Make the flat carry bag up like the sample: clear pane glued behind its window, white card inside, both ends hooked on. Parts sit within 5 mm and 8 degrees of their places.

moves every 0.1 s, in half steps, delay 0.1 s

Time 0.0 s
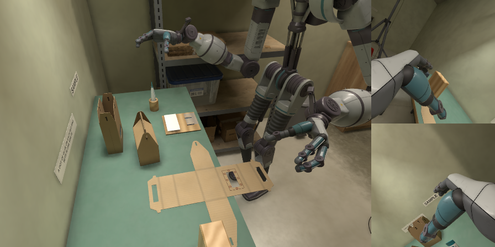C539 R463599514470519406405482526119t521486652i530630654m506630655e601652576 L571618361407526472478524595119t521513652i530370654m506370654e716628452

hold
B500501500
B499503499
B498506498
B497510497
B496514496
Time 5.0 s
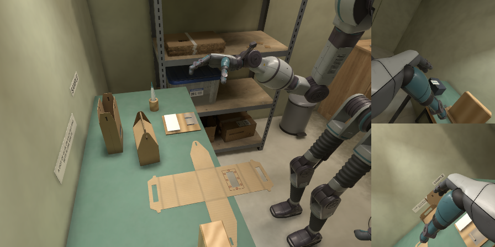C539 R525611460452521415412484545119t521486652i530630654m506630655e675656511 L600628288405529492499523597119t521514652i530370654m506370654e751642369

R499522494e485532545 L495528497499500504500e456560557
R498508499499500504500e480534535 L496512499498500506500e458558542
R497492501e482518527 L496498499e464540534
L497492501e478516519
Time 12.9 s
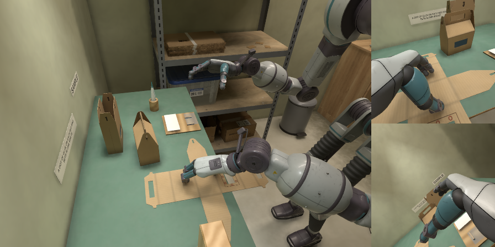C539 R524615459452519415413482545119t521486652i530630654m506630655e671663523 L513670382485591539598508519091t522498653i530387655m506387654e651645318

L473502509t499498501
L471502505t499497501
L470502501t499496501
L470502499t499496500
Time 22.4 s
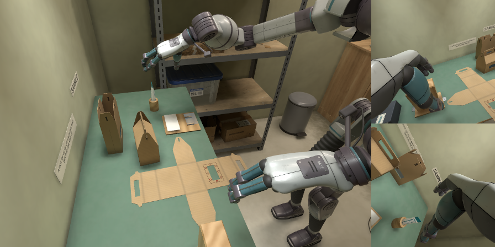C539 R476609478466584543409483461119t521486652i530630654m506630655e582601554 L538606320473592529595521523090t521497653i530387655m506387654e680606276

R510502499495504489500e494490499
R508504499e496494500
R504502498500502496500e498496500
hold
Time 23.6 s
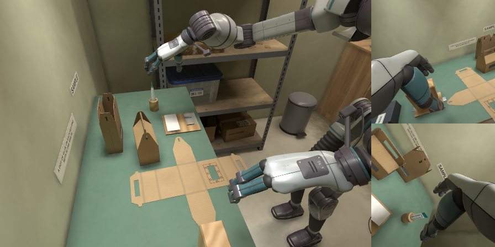C539 R478613478475588541407490465118t522489653i530627654m506629654e581600554 L538606320473592529595521523090t521497653i530387655m506387654e680606276

R489522509t500507501i500494500m500495500
R489522509t500506500m500495500
R489522511t500505500i500496500m500495500
R489522509t500505500i500495500m500495500
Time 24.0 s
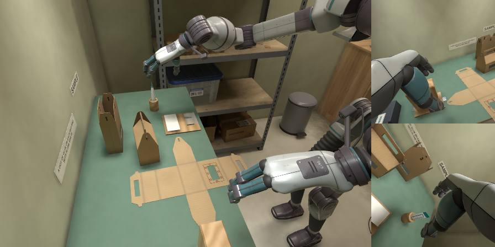C539 R476617480475588541407490465106t522496653i530621655m506623654e582601554 L538606320473592529595521523090t521497653i530387655m506387654e680606276

R489522509t500505500i500495500m500495500
R489522509t500506500i500495500m500495500
R489522509498500502500t500505500i500495500m500494500
R489522509t500505500i500495500m500495500
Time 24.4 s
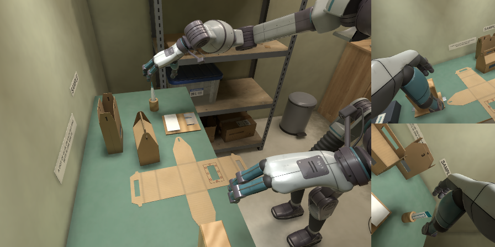C539 R473622482475588541407490465094t522502653i530615655m506617654e583602554 L538606320473592529595521523090t521497653i530387655m506387654e680606276

R491522511t500505500i500495500m500494500
R491522511t500505500i500495500m500495500
R489522509t500505500i500495500m500494500
R489522509t500505500i500495500m500495500
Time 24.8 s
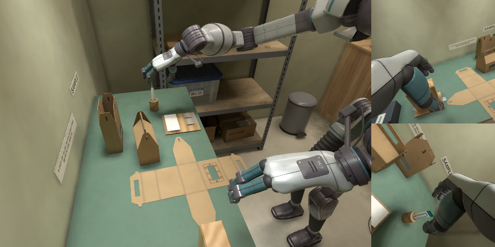C539 R471627484475588540407489465081t522507653i530609655m506610654e585604555 L538606320473592529595521523090t521497653i530387655m506387654e680606276

R489522509t500504500i500495500m500494500
R489522509t499504500i500495500m500495500
R489522509t500504500i500495500m500495500
R491518507t500504500i500495500m500495500
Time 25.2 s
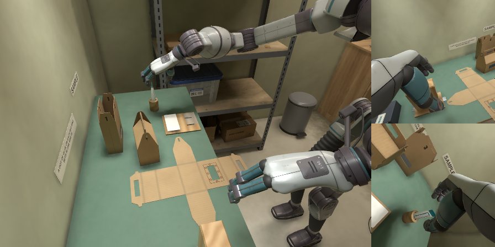C539 R469632486475588540407489465070t522512653i530603655m506603654e585605555 L538606320473592529595521523090t521497653i530387655m506387654e680606276

R493512505t500504500i500495500m500495500
Rt500504500m500496500
Rt500501500i500499500m500499500
R500500500t500508499i500495499m500497499
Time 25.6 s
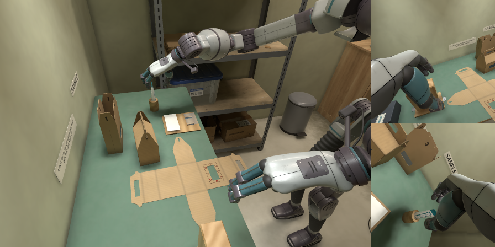C539 R467635487475588540407489465060t522517653i529597655m506598654e586606555 L538606320473592529595521523090t521497653i530387655m506387654e680606276

Rt500501500i500499500m500499500
R500502500t500501500i500499500
R495512506t500500501m500500501e500496504
R489524511t500502500i500499500
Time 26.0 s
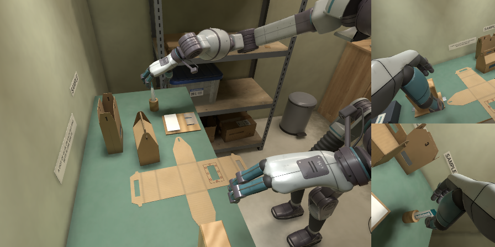C539 R467635487475588540407489465055t522520653i529595654m506596654e586606555 L538606320473592529595521523090t521497653i530387655m506387654e680606276

R482536516t500506500i500496500m500498500
R480544518t500502500i500497500m500497500
R482546520500500498500t500504500i500495500m500494500
R484544520t500504500i500496500
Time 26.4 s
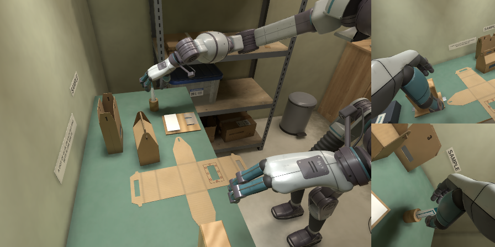C539 R464642490475588541407489465049t522524653i529592654m506595655e586607555 L538606320473592529595521523090t521497653i530387655m506387654e680606276

R486542519i500496500m500494500
R490542517t500504500i500496500m500494500
R493532513t500504500
R493522511t500502500m500499500
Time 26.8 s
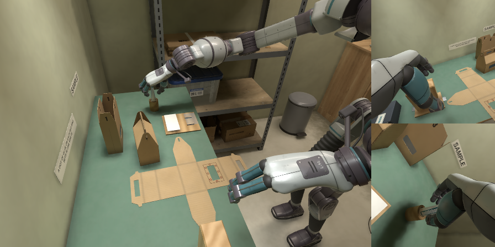C539 R461651494476588541407490465039t522528653i529588654m506588655e588609554 L538606320473592529595521523090t521497653i530387655m506387654e680606276

R495510506t499500500m499500500
R500504502t500501500m500499500
Rt500504499i500498500m500498499
Rt500503500m500498500
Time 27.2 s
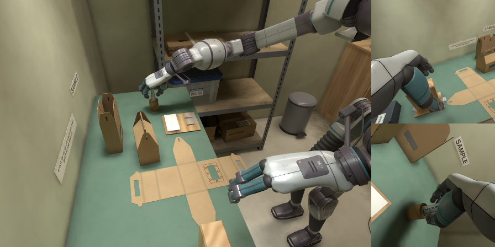C539 R460654496476588541407490465036t521529653i529586654m506586655e588610554 L538606320473592529595521523090t521497653i530387655m506387654e680606276

Rt500505500i501496500m500495500
Ri501496500
Rt500504500i500496500m500495500
Rt500504500i500496500m500495500
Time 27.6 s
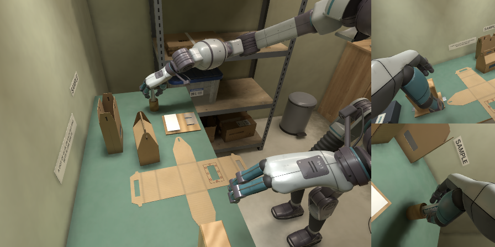C539 R460654496476588541407490465027t522534653i530582654m506581655e588610554 L538606320473592529595521523090t521497653i530387655m506387654e680606276

Rt500504500i500496500m500495500
Rt499504500i500496500m500495500
Rt499504500i500496500m500494500
Rt500499500i500501500m500494500
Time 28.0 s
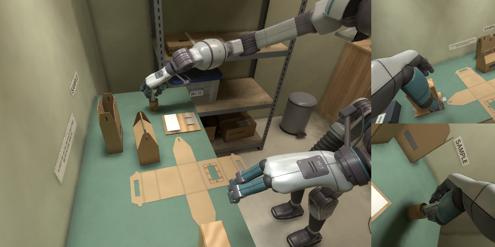C539 R460654496475588541407490465018t522538653i530578655m506575655e588610554 L538606320473592529595521523090t521497653i530387655m506387654e680606276

Rt500502500i500499500m500499500
Rt501506498i500497499m500500499
Rt500508498
Rt500506498
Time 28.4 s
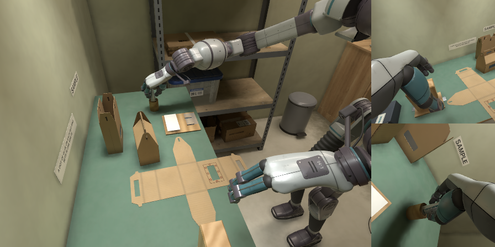C539 R460654496476588541407490465016t522539654i530577655m506573655e588610554 L538606320473592529595521523090t521497653i530387655m506387654e680606276

Rm500498499
hold
Ri500496499
Rt501506499
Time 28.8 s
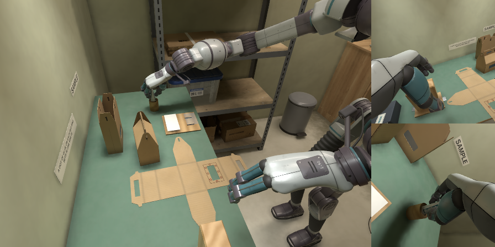C539 R460654496476588541407490465015t521540653i530577655m506574655e588610554 L538606320473592529595521523090t521497653i530387655m506387654e680606276

R500496500
R500480500
R500458500m500498499
R500436500e489472511
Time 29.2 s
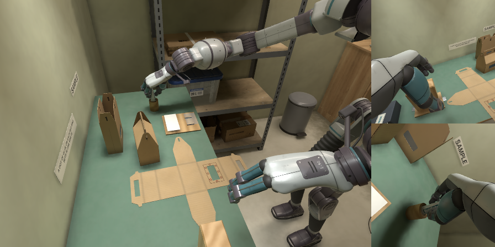C539 R460653496476588541407490465015t522540653i530577655m506573655e588610554 L538606320473592529595521523090t521497653i530387655m506387654e680606276

R502422496500498500500t500507498i499495499
R514422483500496500500t500508498m500498499
R528436465500492500500i499494498m500497499
R546464443500486500500t501508498i500494498
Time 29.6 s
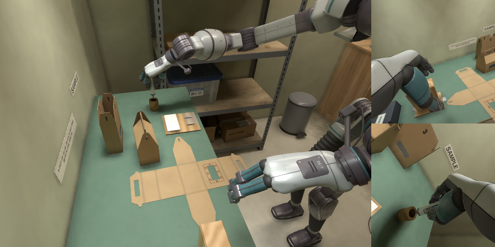C539 R461638494474588540407490464014t521540653i530577655m506573654e586604556 L538606320473592529595521523090t521497653i530387655m506387654e680606276

R562492424500480500500
R569508415500478498500e510510503
R567510415500478498500e506508501
R567508415500476500500
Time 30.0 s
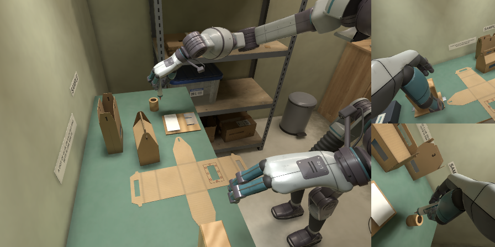C539 R473634480469588537413490452014t521540653i530576654m505573654e587605557 L538606320473592529595521523090t521497653i530387655m506387654e680606276

R567510415500476500500
R567508415500478500500
R567510415500478498500
R567510415500478498500
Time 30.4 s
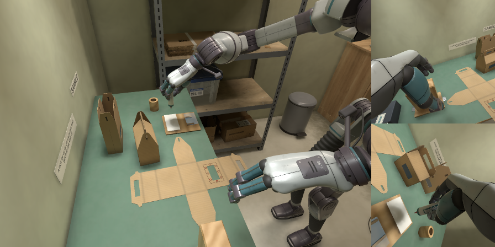C539 R487635461463587531423489438014t521540653i530576654m505573654e588608556 L538606320473592529595521523090t521497653i530387655m506387654e680606276

R567508417498478498500e494514481
R569510415498478498500e494514479
R567508417500476500500e493516475
R567510415500476500500e491520469
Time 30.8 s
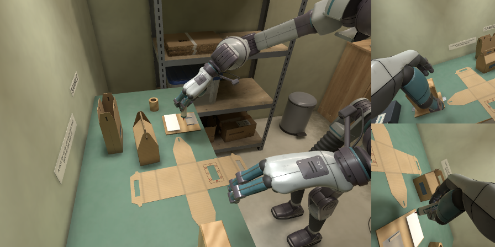C539 R502637442459588525434490426014t521540653i530576654m505573654e587612551 L538606320473592529595521523090t521497653i530387655m506387654e680606276

R567512417500478498500e491522467
R567508417500478498500e490522463
R563510414500478500500e489524457
R544520408498484500500e484530442
